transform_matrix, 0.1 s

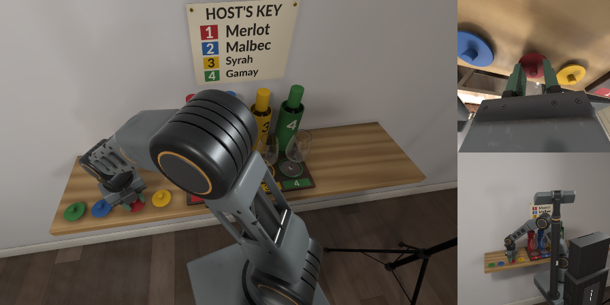R 379 293 27, 0 0 -100, 31 -95 0, 33. Base. Camera 12 139 592, 59 -23 -77, -36 -93 0
matrix: 0.951 0.310 -0.002 0.379 0.310 -0.951 -0.001 0.293 -0.002 0.001 -1.000 0.027; gripper: 0.033
base: 0.000 0.000 0.000

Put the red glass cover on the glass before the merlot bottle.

matrix: 0.951 0.310 -0.001 0.379 0.310 -0.951 0.000 0.293 -0.001 0.000 -1.000 0.027; gripper: 0.000
